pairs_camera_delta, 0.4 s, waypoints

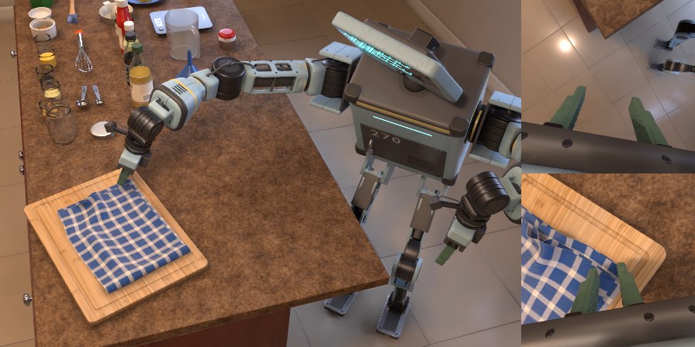R -376 10 1764, -40 66 63, 16 -63 76, 25. L 429 177 1493, -21 65 73, 47 -58 66, 60. Camera 1273, 3 -73 -68

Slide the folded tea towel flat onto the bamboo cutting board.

R: position x=-1 y=+2 z=+1 rotation rx=+0.6 ry=-0.8 rz=-0.4 | L: position x=+0 y=+0 z=+0 grip=-1
